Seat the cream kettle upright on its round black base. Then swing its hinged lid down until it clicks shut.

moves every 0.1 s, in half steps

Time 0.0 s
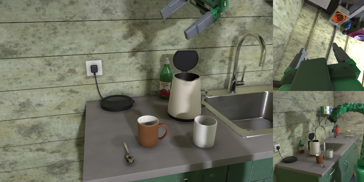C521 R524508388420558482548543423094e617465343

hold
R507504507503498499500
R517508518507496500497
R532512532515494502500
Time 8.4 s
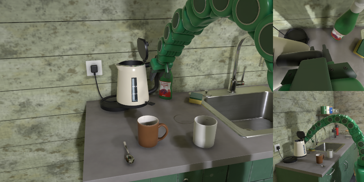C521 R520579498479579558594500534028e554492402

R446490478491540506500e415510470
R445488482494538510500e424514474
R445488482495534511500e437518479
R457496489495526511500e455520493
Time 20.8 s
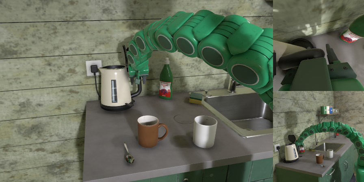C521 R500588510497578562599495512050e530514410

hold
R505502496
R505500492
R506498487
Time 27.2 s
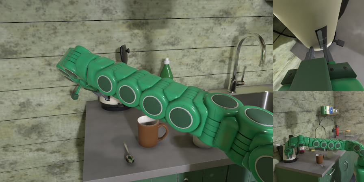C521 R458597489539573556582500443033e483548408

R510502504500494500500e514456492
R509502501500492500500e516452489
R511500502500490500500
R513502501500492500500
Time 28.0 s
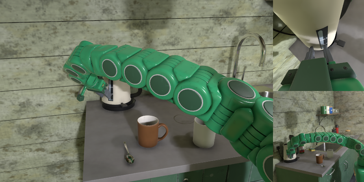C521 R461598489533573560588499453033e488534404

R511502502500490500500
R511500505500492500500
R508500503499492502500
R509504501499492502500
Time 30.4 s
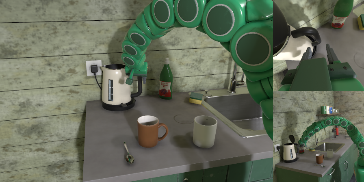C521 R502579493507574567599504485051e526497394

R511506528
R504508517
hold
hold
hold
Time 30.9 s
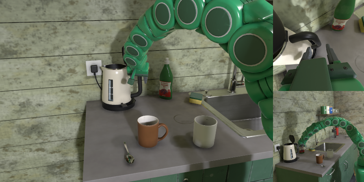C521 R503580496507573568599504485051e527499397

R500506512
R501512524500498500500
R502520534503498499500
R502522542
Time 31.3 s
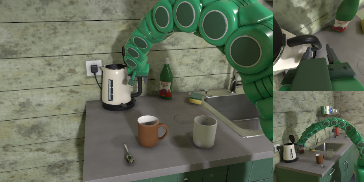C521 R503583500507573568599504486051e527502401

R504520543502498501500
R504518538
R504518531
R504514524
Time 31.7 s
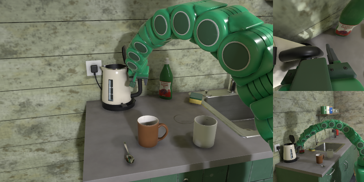C521 R503588509506573569599504487051e528507409

R503506514
hold
hold
R500498500500500500460
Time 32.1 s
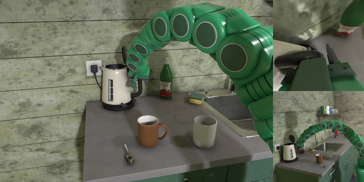C521 R504588511506573569599504487051e528508410

R500500500500500500460
R500500500500500500460
R503498499500502500469
hold
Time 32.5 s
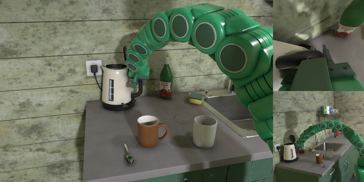C521 R504589511507572569599503487029e527508410

R497498501501500503500
hold
hold
R497494501501500503500
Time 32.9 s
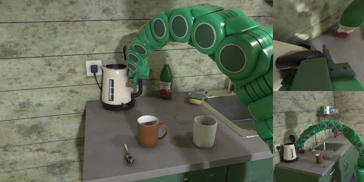C521 R504589511508573568599502487028e527508411

R494490501498500499500
R493486503498500496500
R492482505498500496500
R495484504498500496500
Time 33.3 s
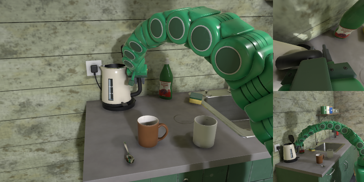C521 R503587512512574566599495487028e525509412

R493482503498500496500
R493484503498500499500
R496488502499500502500
R497492501500500504500
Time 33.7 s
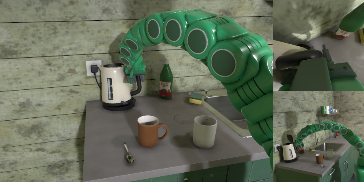C521 R502585512516575564599490487028e523510413

hold
hold
R500490500502500504500
R502486501503500502500
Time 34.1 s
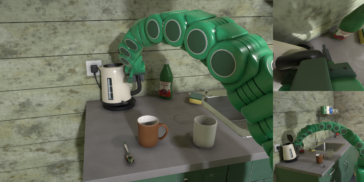C521 R502585512517574565599489488028e523510413

R503488502
R507492504504500505500
R507492504
R507492504
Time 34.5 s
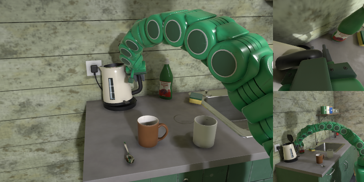C521 R503584513518573566598487488028e523510413

hold
R499486497
hold
hold
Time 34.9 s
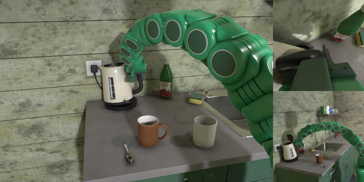C521 R504583513518573566598486488028e523510413

R498494499
hold
hold
R498492499
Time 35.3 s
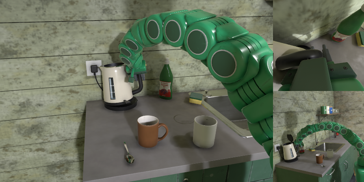C521 R504583514518573566598486488028e523510413

R498494499
R500498500
R502500501501500513500
R502500501
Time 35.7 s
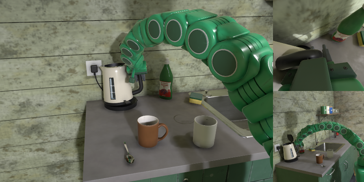C521 R504584514517573566599488488028e524510414

R503498502504502509500
R505500503505502510500
R507498504
R507496504
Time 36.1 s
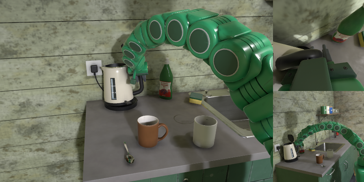C521 R505585515516572568599490488028e525510413

R506496506503502507500
R504496505
R503496502503500507500
hold
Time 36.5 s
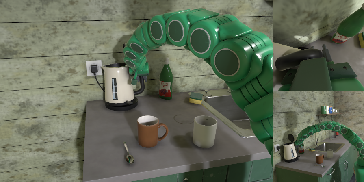C521 R507586516515571569599491488028e525510414

R500494500500502507500
hold
hold
hold
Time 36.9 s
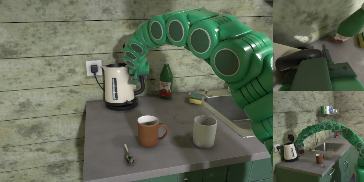C521 R507585516515571569599490488028e526510414

R497494498501502506500
R497494498502502504500
R497494498503500502500
R498494496503500499500
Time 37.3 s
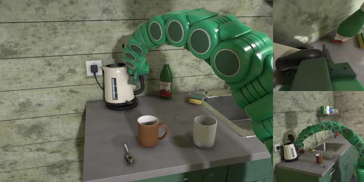C521 R506585516516570570599489488028e525511413

R498494496504500498500
R499494497502500497500
R499496497502500497500
R499496497502500497500
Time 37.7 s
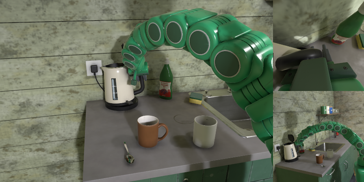C521 R506584515518568571598487487027e523511412

R501498498502500497500
R503498499
R506500499
R508500498501500498500
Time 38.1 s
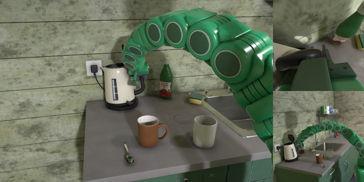C521 R507584515518567572598487487027e523511411

R510500499
R510500499
hold
hold
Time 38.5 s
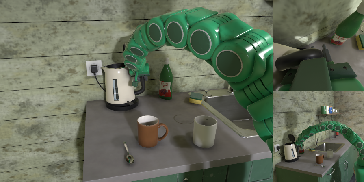C521 R508585515518567572598487488027e524511411

hold
hold
hold
R506498502498500496500
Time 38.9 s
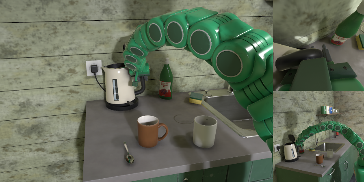C521 R508585515517567572598487488027e524511411

R507498504498498496500
R507498507500498496500
R507500507500498496500
R506500509500498496500
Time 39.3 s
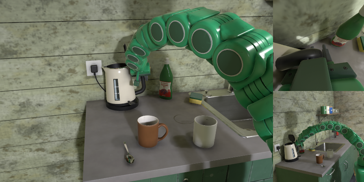C521 R508585517515567573599487492027e525511412

R506498509500498496500
R506498509502498494500
R506500509
R506500509502500497500
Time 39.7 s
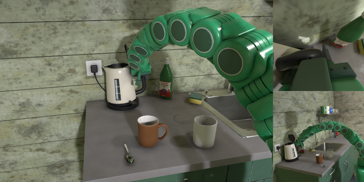C521 R508585518512567573599487495027e527511413

R506498509503500495500
R506498506
hold
hold
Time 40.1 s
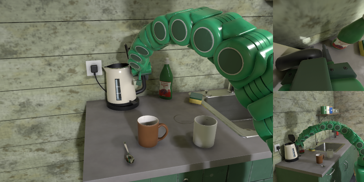C521 R508585519511567573599487497027e528510414

R506500502
R507500500505504496500
R509500501507504497500
R509500501507504497500
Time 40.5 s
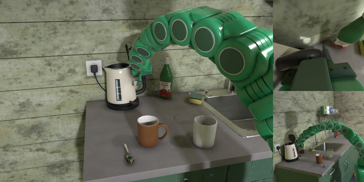C521 R509585519510566575599489497027e528511413

R509498501508506495500
R508496503508506495500
R508496503508504495500
R508496503509504494500
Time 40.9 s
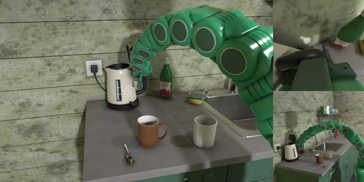C521 R509586518509564576599490496027e528511412

hold
hold
R508496503
R509500501505504492520
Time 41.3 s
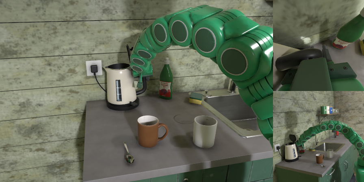C521 R509586518510564576599490496027e528511411

hold
hold
R502498501
R501498498
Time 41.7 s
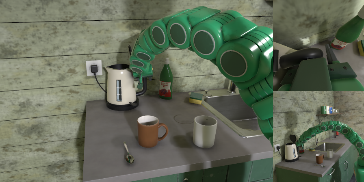C521 R510586518513562577599487494047e526512411

R500494486501498498500
R500490469501496498500
R503488457501494498500
R506488449498492499497
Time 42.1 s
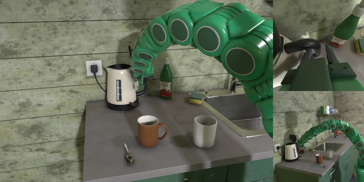C521 R511584511510561578599486498047e526509404

R505472447497490501500
R508458450494486501488
R512436474493480500500
R515412498490474501490e596424509
